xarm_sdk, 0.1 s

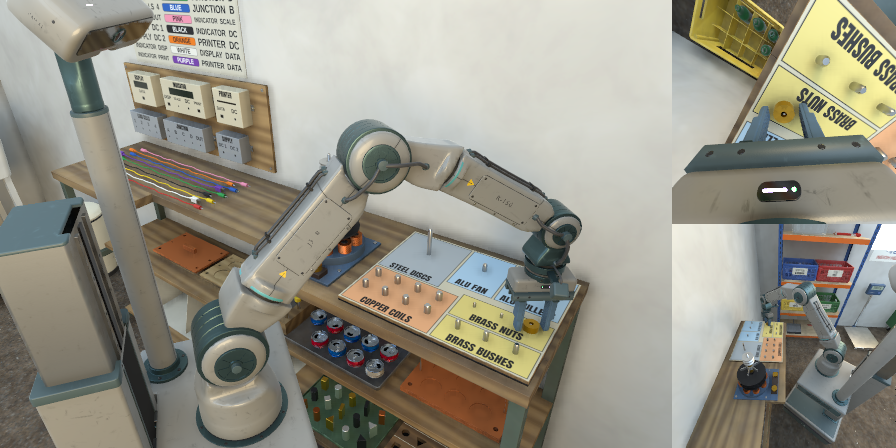R 628 -42 27, -1 0 -100, -95 30 1, 42. Base. Camera 78 -622 668, 23 84 -49, 96 -29 -4
arm.set_servo_cartesian([627.7, -41.6, 26.7, 179.7, -0.1, -107.6])
arm.set_gripper_position(326)
base.move(0.0, 0.0, 0.0)

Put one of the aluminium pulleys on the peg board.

arm.set_servo_cartesian([627.8, -41.6, 32.5, 179.8, -0.1, -107.5])
